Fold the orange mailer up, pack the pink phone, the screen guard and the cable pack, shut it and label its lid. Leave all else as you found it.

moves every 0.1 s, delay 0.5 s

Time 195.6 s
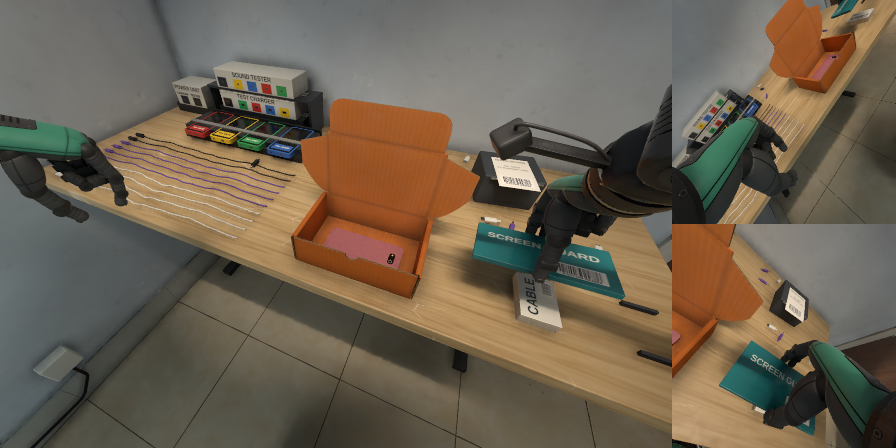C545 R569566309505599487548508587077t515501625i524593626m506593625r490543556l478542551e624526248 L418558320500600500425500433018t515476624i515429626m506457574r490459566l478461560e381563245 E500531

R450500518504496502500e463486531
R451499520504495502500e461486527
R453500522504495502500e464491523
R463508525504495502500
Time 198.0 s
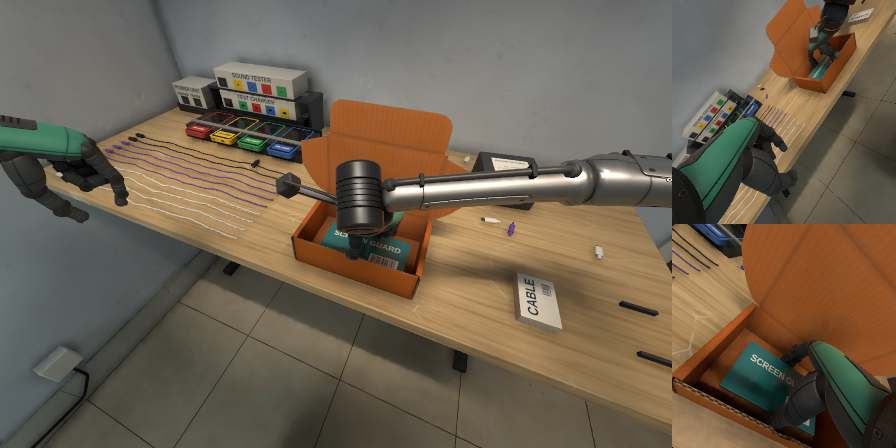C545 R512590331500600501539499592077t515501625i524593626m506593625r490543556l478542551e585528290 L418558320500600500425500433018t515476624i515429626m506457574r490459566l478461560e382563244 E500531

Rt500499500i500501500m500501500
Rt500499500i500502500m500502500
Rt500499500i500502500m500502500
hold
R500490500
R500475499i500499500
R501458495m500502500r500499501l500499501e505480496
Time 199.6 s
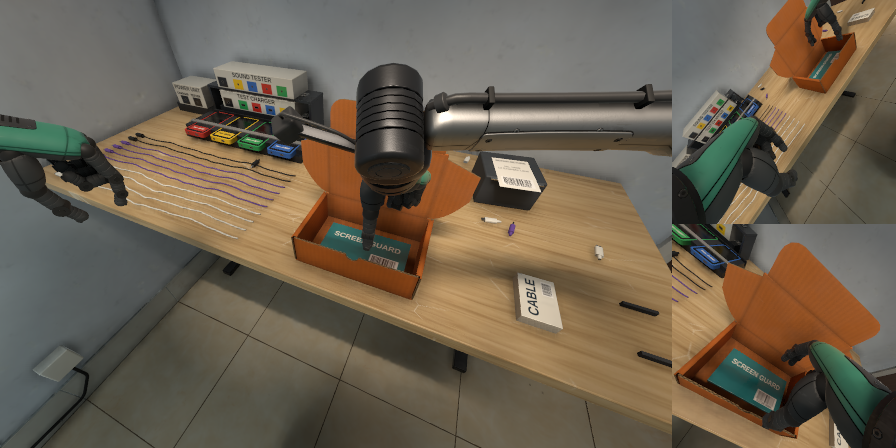C545 R518566323500600500538500593085t515497624i524596626m506597625r490541560l478540554e593517284 L418558320500600500425500433018t515476624i515429626m506457574r490459566l478461560e382563244 E500531

R538503493500469502500e525518433
R534503494500468502500
R532504493501468502500
R530506493501468503500
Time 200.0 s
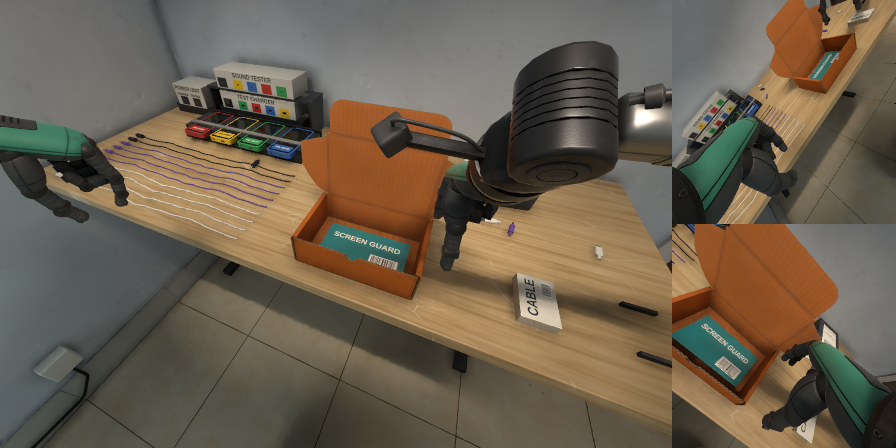C545 R541565314503600493522506597086t515496624i524597626m506597625r490540565l479539558e615521264 L418559320500600500425500433018t515476624i515429626m506457574r490459566l478461560e382563244 E500531

R528506493502468502500
R526506493502468502500
R524507492502468502500
R523509492502468502500
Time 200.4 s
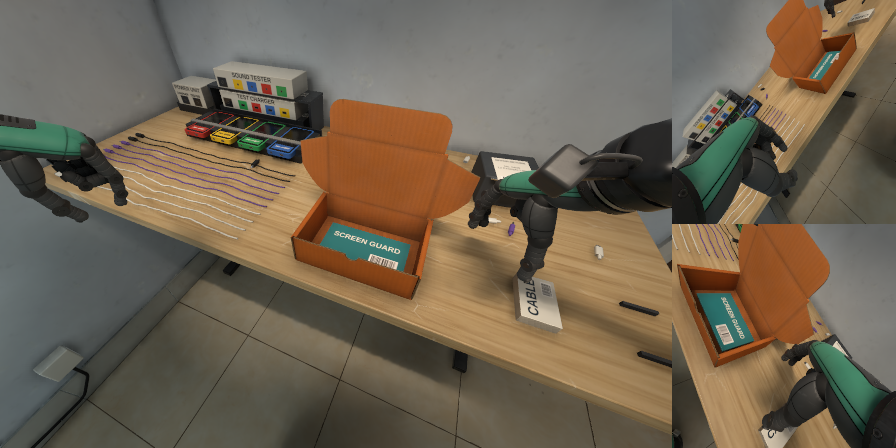C545 R558566311503600493478507597086t515496624i524597626m506597625r490540566l479539559e627529236 L418558320500600500425500433018t515476624i515429626m506457574r490459566l478461560e381563244 E500531

R521517492502471502500
R519527493502475502500
R513527495501482501500
R506515498501491500500
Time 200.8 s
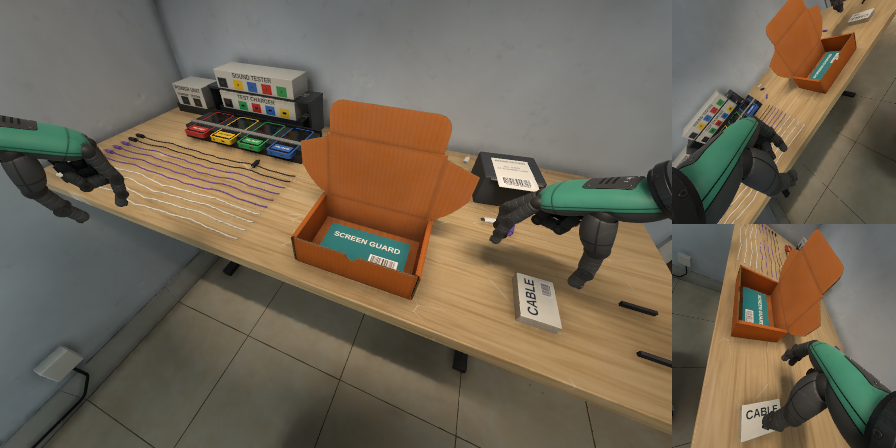C545 R569569308501600497437503577086t515496624i524597626m506597625r490540566l479539559e628532221 L418559320500600500425500433018t515476624i515429626m506457574r490459566l478461560e382563244 E500531

hold
hold
hold
hold
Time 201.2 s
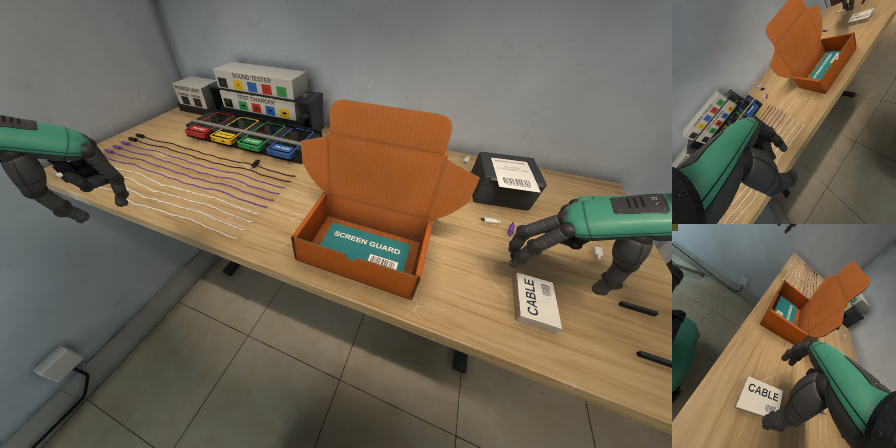C545 R577574306499600500413499549086t515496624i524597626m506597625r490540566l479539559e628533218 L418558320500600500425500433018t515476624i515429626m506457574r490459566l478461560e382563244 E500531

R500511500t500503500i500499499m500497500
R500521500t500505500i500497499m500495500e501503502
R500524500i500497500m500495500e501503502
R500521501t500505500i500494500m500495500e500502502
R500517500500499500500i500497500m500498500e500500502
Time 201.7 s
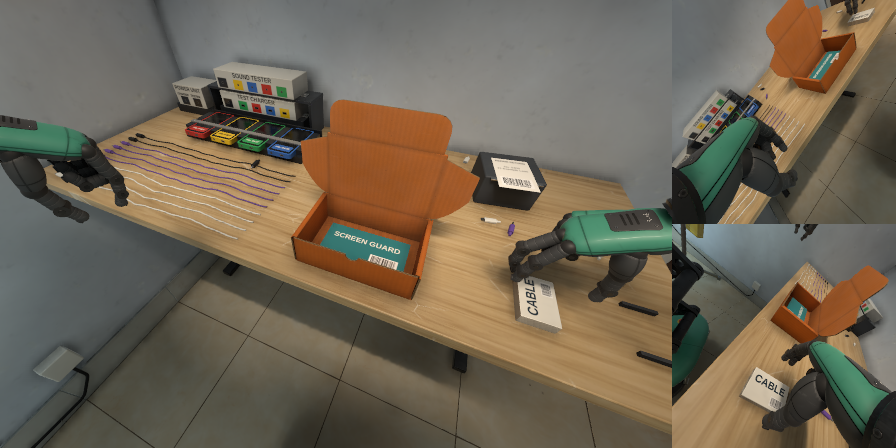C545 R580579305498600501408498539086t515496624i524597626m506597625r490540566l479539559e628533218 L418558320500600500425500433018t515476624i515429626m506457574r490459566l478461560e382563244 E500531

R500515499t500508500i500495500m500496500r500500498l500500498e500501502
R500509499500500500500t500501500i500499500m500499500r500500501l500500501
Rl500500501
hold
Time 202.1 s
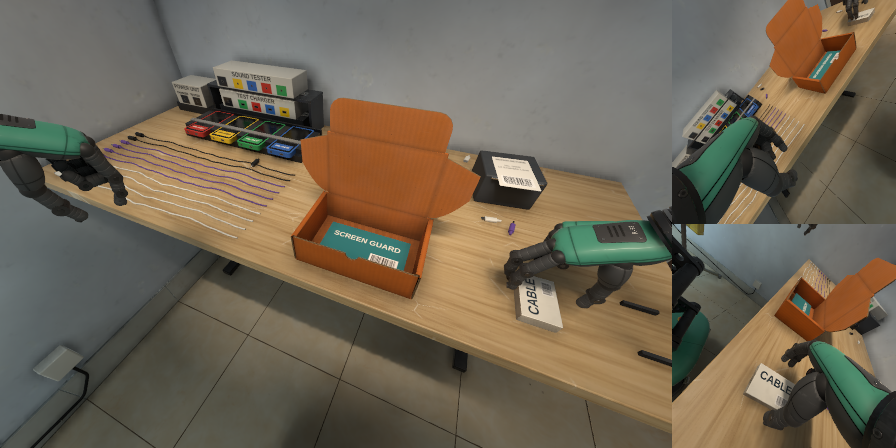C545 R580586305499600501408498539078t515501624i524595625m506593625r490540566l479539559e628533218 L418558320500600500425500433018t515476624i515429626m506457574r490459566l478461560e381563244 E500531

R500499500
Rt500502500i500497500m500497500
Rt500504500i500495500m500495500
R500500499t500504500i500495500m500495500
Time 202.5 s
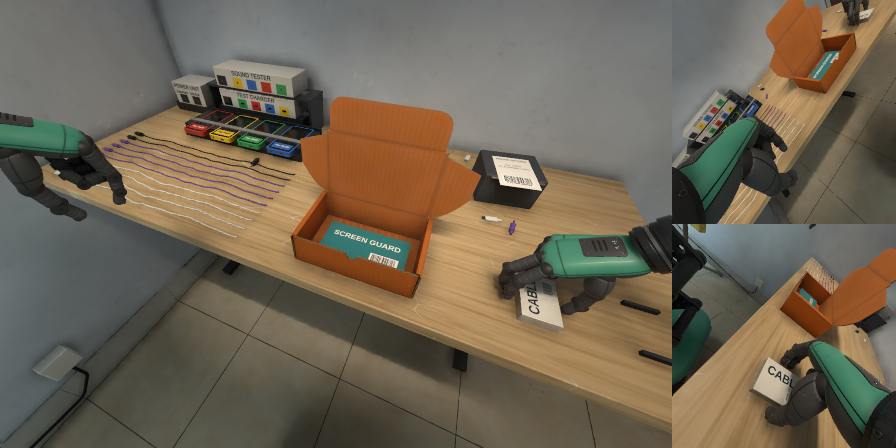C545 R580592305499600501408498538068t515507625i524590625m506589625r490540565l479539558e628533219 L418558320500600500425500433018t515476624i515429626m506457574r490459566l478461560e381562244 E500531

Rt500504500i500495500m500495500
Rt500504500i500495500m500495500
Rt500504500i500495500m500495500
Rt500504500i500495500m500495500
Rt500504500i500495500m500495500
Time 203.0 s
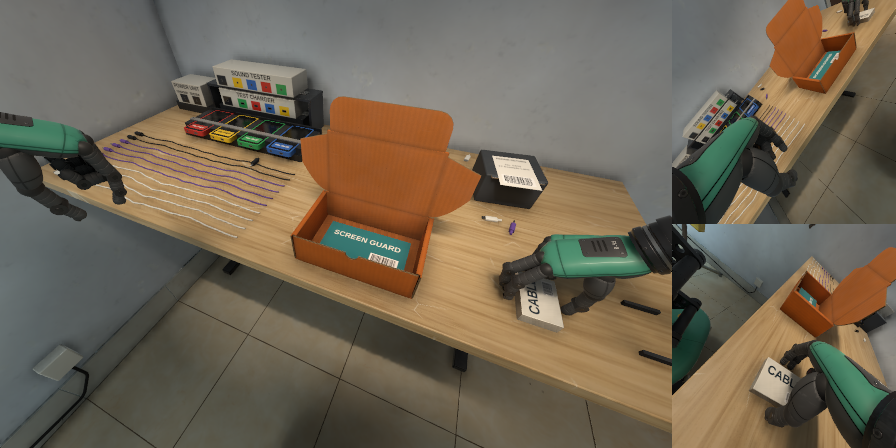C545 R580592305499600501408498538066t515506624i523587625m506587625r490540566l479539560e628533219 L418558320500600500425500433018t515476624i515429626m506457574r490459566l478461560e381562244 E500531

Rt500499500i500495500m500499500
Rt500503500i500499500m500499500r500500499
Rt500508499i500499499m500498499r500500498l500500498
Rt501514499i500497500m500495499r500500497l501500497
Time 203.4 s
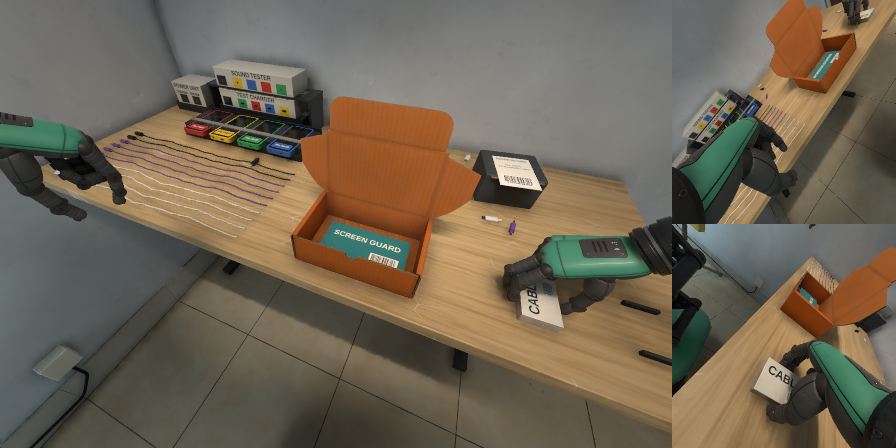C545 R580592304499600501408498538056t515511624i523581625m506581625r490540566l479539560e628533219 L418558320500600500425500433018t515476624i515429626m506457574r490459566l478461560e381562244 E500531

Rt501512499r500500497
Rt501512499i499493500m500493499r500500497l501501497
Rm500492499r500500497
R500498500r500500497l500500498
R500494500r500500497l500500498
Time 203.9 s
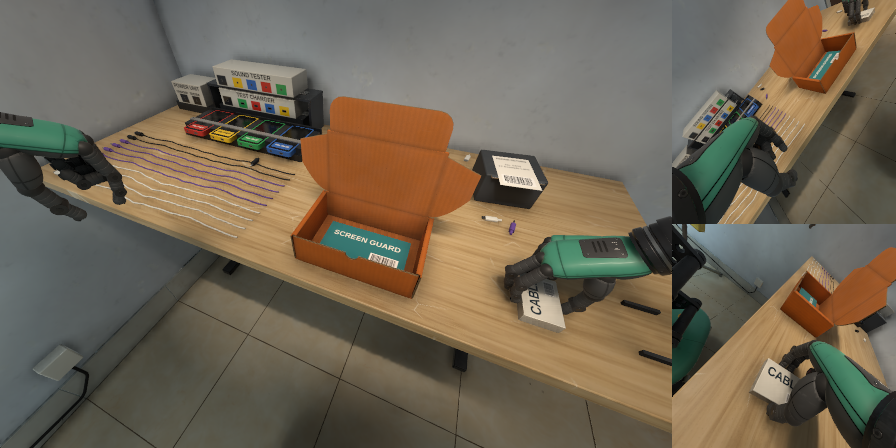C545 R580592304499600501408498538052t515511624i524578625m506579625r490540566l479539559e628533219 L418558320500600500425500433018t515476624i515429626m506457574r490459566l478461560e381562244 E500531

R499485500
R499466501500502500500t500512499i500494499m500494498r499500497l500501498
R497449502500505500500
R490451504499514499500
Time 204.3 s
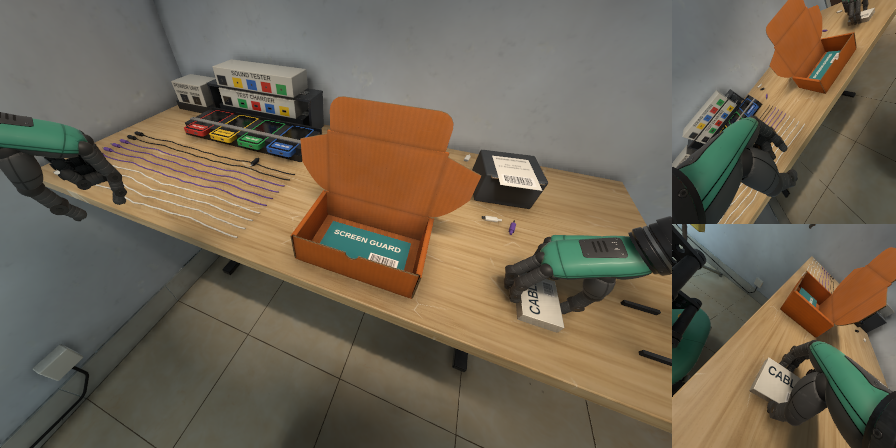C545 R580592304499600501408498538050t515513624i523578626m506578625r491540562l479540556e628533219 L418558320500600500425500433018t515476624i515429626m506457574r490459566l478461560e381562244 E500531

R482465507498524498500r500501499l500501498
R478479508497530498500
R476487509498531498500
R476492508498531498500r500501499
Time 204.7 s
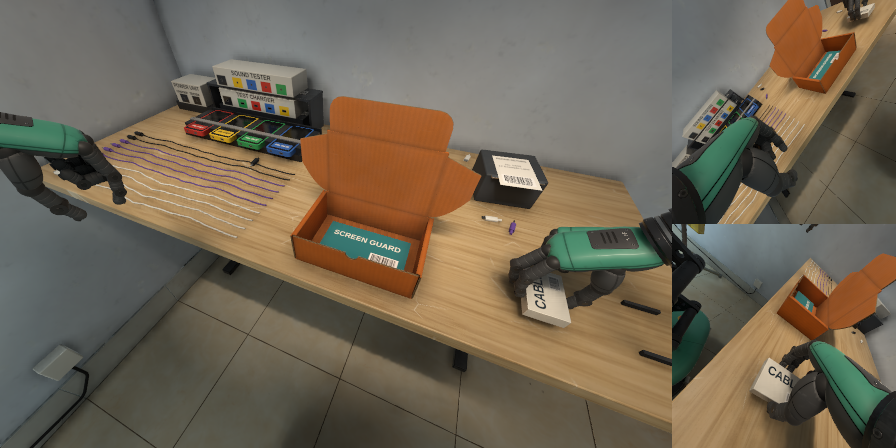C545 R579585305499600501408498539050t515513624i523578626m506578626r490540559l479540553e628533218 L418558319500600500425500433018t515476624i515429626m506457574r490459566l478461560e381562244 E500531

R475493508498531498500
R473493507499531498500
R471494507499532498500r500502499e496492539
R470496506499532498500e493488547
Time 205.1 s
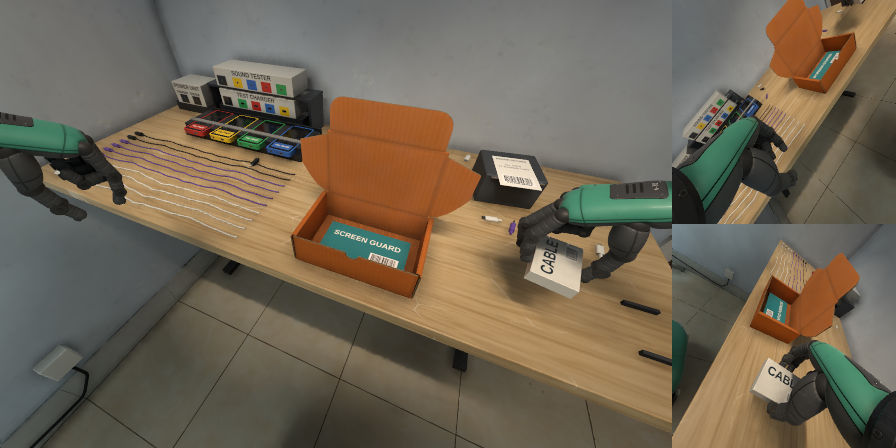C545 R573569307501600498423502564050t515513624i524578625m506578625r490541557l478541551e628532219 L418558320500600500425500433018t515476624i515429626m506457574r490459566l478461560e381562244 E500531

R467497506500531497500e486483556
R464498506500531497500
R459498508501531498500
R451498513502528499500
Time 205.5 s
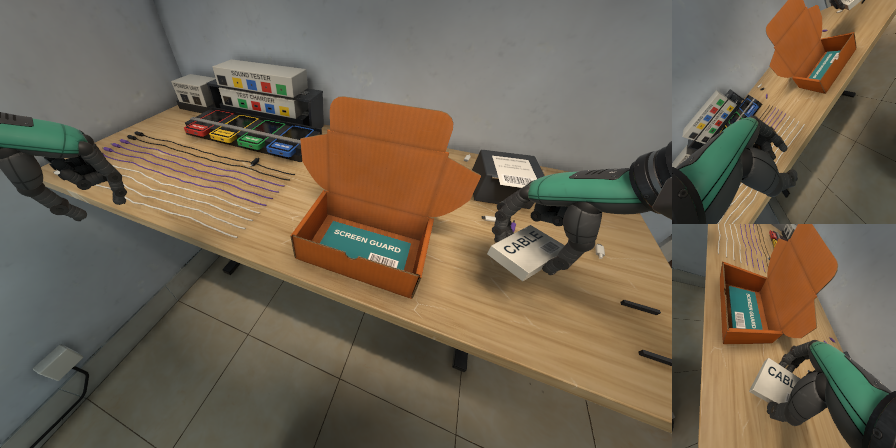C545 R563566310503600495458506591050t515513624i524578625m507578625r490542556l478542551e628530228 L418558320500600500425500433018t515476624i515429626m506457574r490459566l478461560e381562244 E500531

R443497517503524499500e442481571
R439497521504516500500e438484560
R440500524505508501500e443490545
R451509528505503502500e455499531
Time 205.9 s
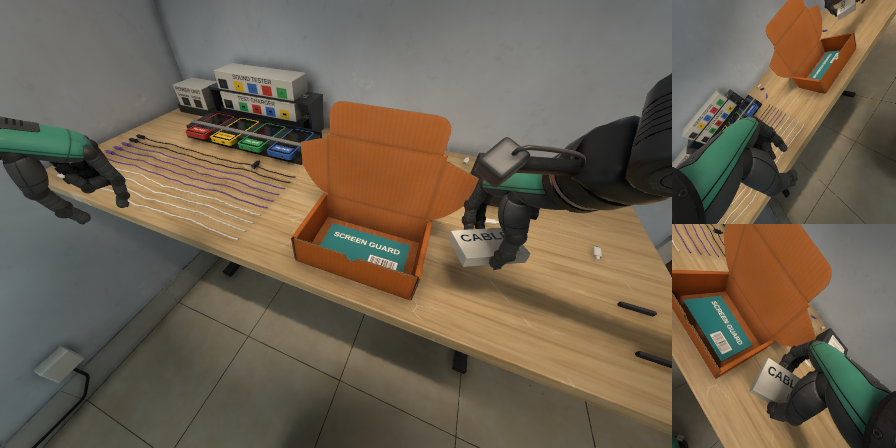C545 R550566313504600492502508600050t515513624i524578625m507578625r490543556l478542551e623525251 L418559320500600500425500433018t515476624i515429626m506457574r490459566l478461560e382563244 E500531

R464518528505501502500
R481516519
hold
hold
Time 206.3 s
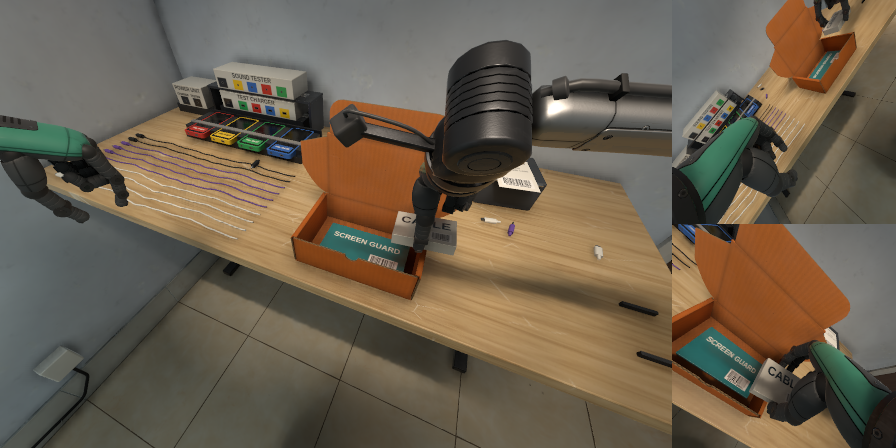C545 R531565318503600494534504594050t515513624i524578625m507578625r490543556l478542551e601518278 L418559320500600500425500433018t515476624i515429626m506457574r490459566l478461560e381563244 E500531

R501499499501500501500
hold
hold
R501516503
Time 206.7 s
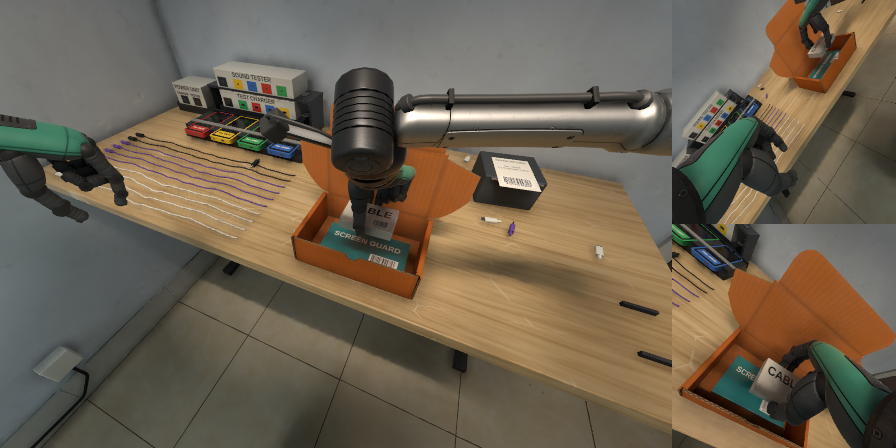C545 R512570330502600501539499592050t515513624i524578625m507578625r490543556l478542551e586519288 L418558320500600500425500433018t515476624i515429626m506457574r490459566l478461560e382563244 E500531

R503532505
R503538504
R502534502e499513502
R501525500
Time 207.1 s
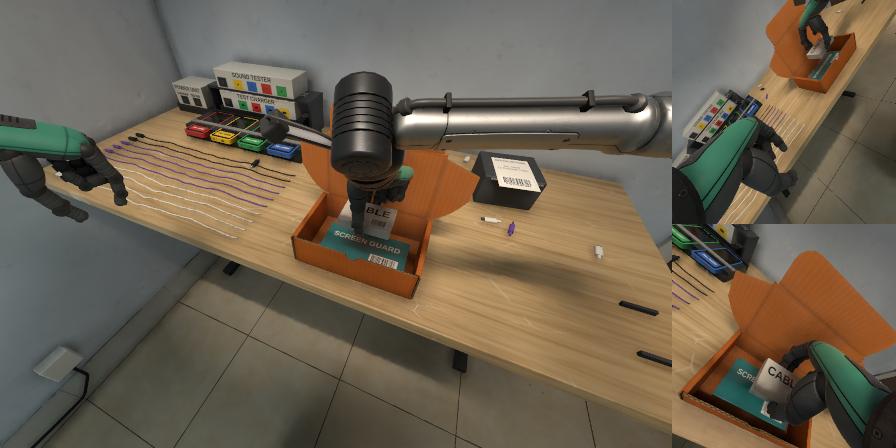C545 R512570330501600502539498592050t515513624i524578625m507578625r490543556l478542551e586519288 L418558320500600500425500433018t515476624i515429626m506457574r490459566l478461560e381563244 E500531

R500515500
R500507499
Rt502513498
hold
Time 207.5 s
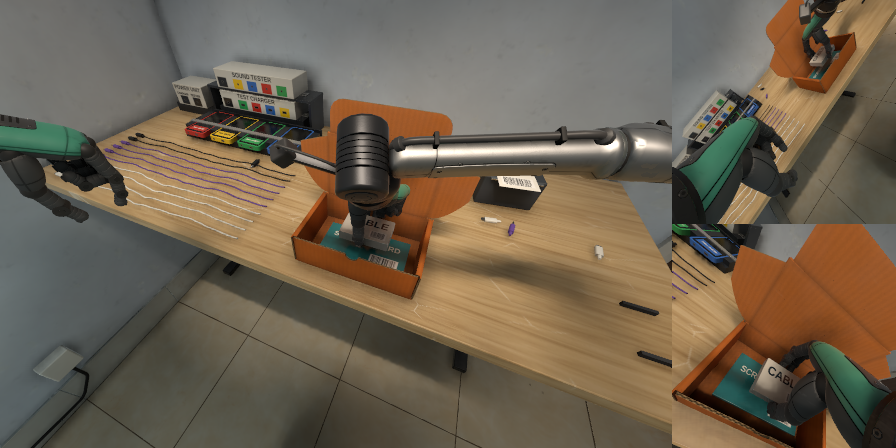C545 R512580332501600502539498592050t515513624i524578625m507578625r490543556l478542551e586524289 L418558320500600500425500433018t515476624i515429626m506457574r490459566l478461560e382563244 E500531

hold
hold
R500500500t500506500i500497500m500497500
R500499500t500500501i500500501m500500501
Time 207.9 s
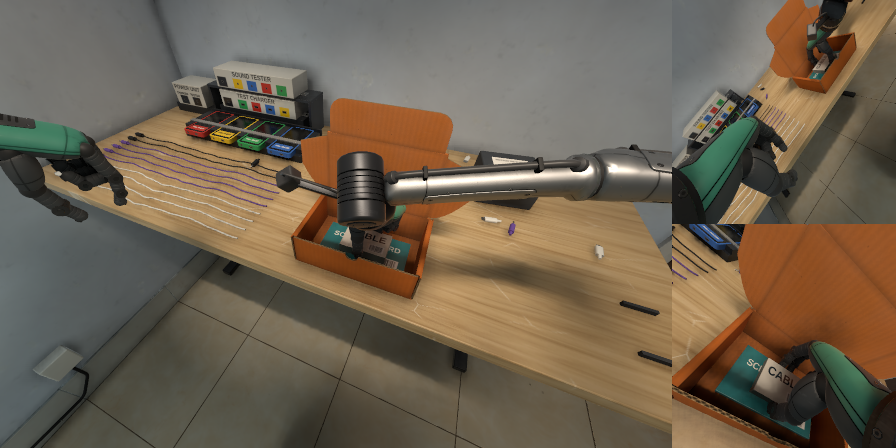C545 R513588332501600502539498592050t515513624i524578625m507578625r490543556l478542551e586527289 L418558320500600500425500433018t515476624i515429626m506457574r490459566l478461560e382563244 E500531

Rt500499500i500501500m500501500
R500497500t500499500i500502500m500502500
R500489500t500498499i500502499m500502499
R499477499t500498500i500503500m500503500
R499459494t500496500i500506500m500505500r500498504l500499503e501482497
R500447487t500498500e502476495
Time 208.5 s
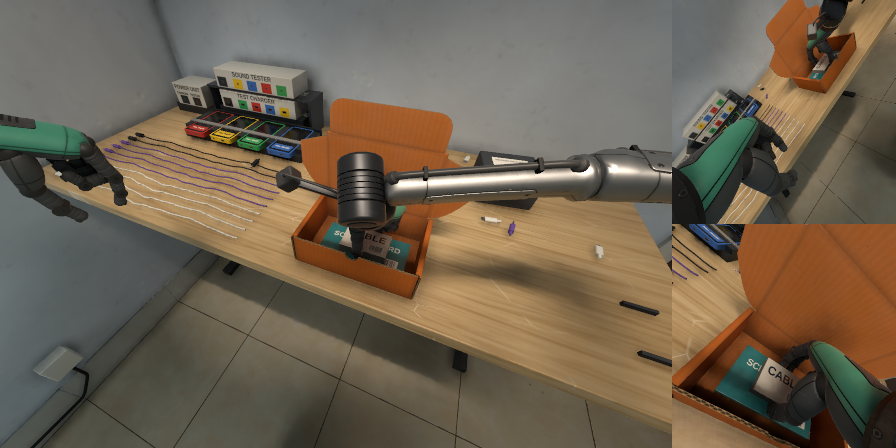C545 R513587332501600502539498592052t515512625i524579626m507579626r490543556l478542551e586527289 L418558320500600500425500433018t515476624i515429626m506457574r490459566l478461560e382563244 E500531

R501445475r500498507l501498506e505475493
R502454465499500500500e507474491
R502472474l500500503e504480493
Rr500500502l500500502
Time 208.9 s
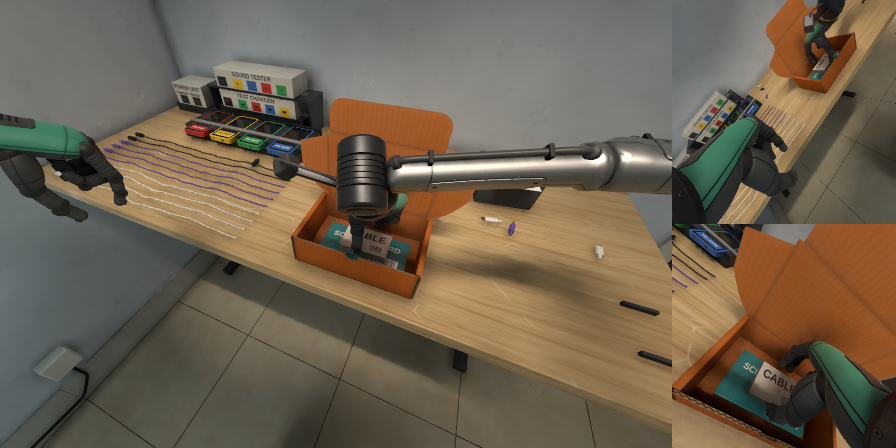C545 R513583332501600502539498592056t515510624i524581625m507581625r490543556l478542551e586525289 L418558320500600500425500433018t515476624i515429626m506457574r490459566l478461560e381563244 E500531

R500500499r500500502l500500502
hold
Rr500500502
Rl500500501
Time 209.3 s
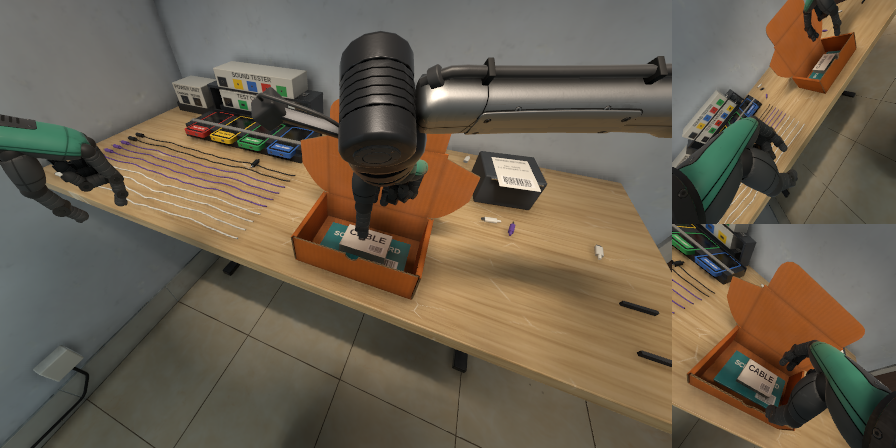C545 R513561321500600502538498592063t515508624i524586626m507585625r490541563l479539557e588515286 L418558320500600500425500433018t515476624i515429626m506457574r490459566l478461560e382563244 E500531

R500499499
hold
hold
hold
B499503497
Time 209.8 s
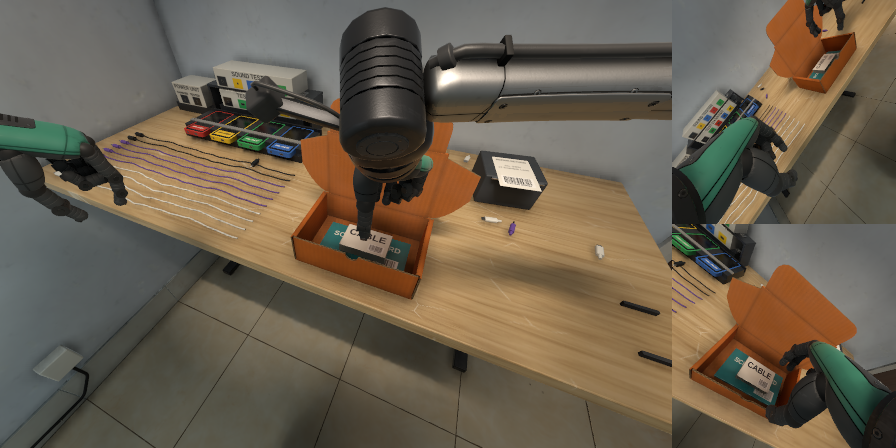C545 R513560320501600501539499592063t515508624i524586626m507585625r490541565l479539559e588513285 L418558320500600500425500433018t515476624i515429626m506457574r490459566l478461560e382563244 E500531

R500500499 B497510487
B494521472
B491532458
B489541448
B488546441
B488548438
